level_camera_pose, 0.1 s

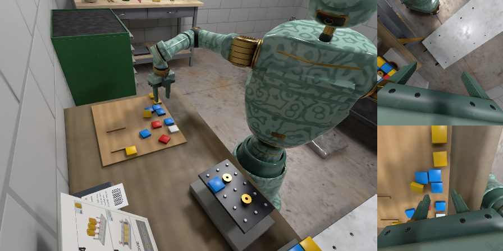R -84 527 775, 0 100 -1, 79 0 62, 50. L 612 368 142, 0 100 0, 92 0 -40, 110. Base. Camera 625, 5 67 74, 100 -7 0
R479632444500600499579500562050 L653592286500600500592500460110 B500500500

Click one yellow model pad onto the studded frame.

R474634455500600499586500552050
